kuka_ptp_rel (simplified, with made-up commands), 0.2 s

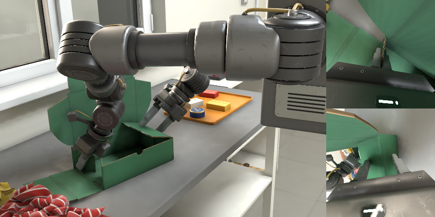R joints 71 33 -96 117 -32 -43 -9, 523 -45 78, 52 52 -68, -22 -69 -69, 64. L joints 91 15 -124 89 -48 -30 -20, 643 154 22, 53 2 -85, -1 -100 -3, 4. Torso joints 777. Base. Camera -43 932 547, 44 -83 -34, -89 -45 -4

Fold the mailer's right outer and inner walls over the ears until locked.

R: PTP_REL {A1 5.01, A2 -6.22, A3 -1.24, A4 -2.41, A5 -13.90, A6 1.15, A7 11.55}
R: GRIP(55.4)
L: GRIP(0.0)
SET_base({forward 0.1, left 0.0, turn_left 0.05})
